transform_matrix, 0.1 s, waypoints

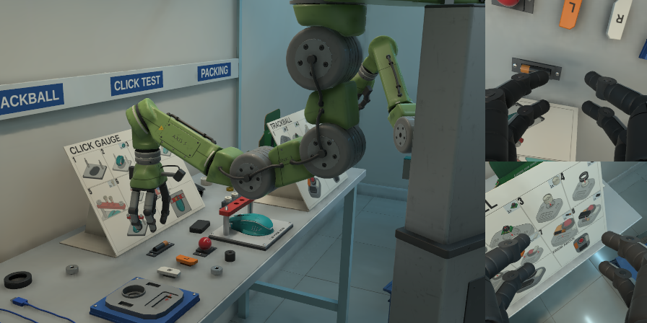R 602 -351 305, 67 -6 -74, -9 -100 0, 74, tips 18 -45 146, 18 45 147, -18 45 147, -18 -45 147. L 460 391 98, 0 -1 -100, -65 76 -1, 37, tips 18 27 147, 18 -26 147, -18 -26 147, -18 27 146. Base. Camera -661 854 562, 81 -52 -25, -54 -84 1
right matrix: 0.740 -0.085 0.667 0.602 -0.064 -0.996 -0.056 -0.351 0.669 -0.001 -0.743 0.305; gripper: 0.074; thumb: 0.018 -0.045 0.146; index: 0.018 0.045 0.147; middle: -0.018 0.045 0.147; ring: -0.018 -0.045 0.147
left matrix: -0.762 -0.647 -0.004 0.460 -0.647 0.762 -0.013 0.391 0.011 -0.007 -1.000 0.098; gripper: 0.037; thumb: 0.018 0.027 0.147; index: 0.018 -0.026 0.147; middle: -0.018 -0.026 0.147; ring: -0.018 0.027 0.146
base: 0.000 0.000 0.000

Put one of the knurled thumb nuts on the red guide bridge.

right matrix: 0.742 -0.080 0.665 0.603 -0.060 -0.997 -0.053 -0.352 0.667 0.000 -0.745 0.305
left matrix: -0.942 -0.335 0.000 0.473 -0.335 0.942 -0.001 0.465 0.000 -0.001 -1.000 0.092; gripper: 0.036; thumb: 0.018 0.026 0.147; index: 0.018 -0.025 0.147; ring: -0.018 0.026 0.147
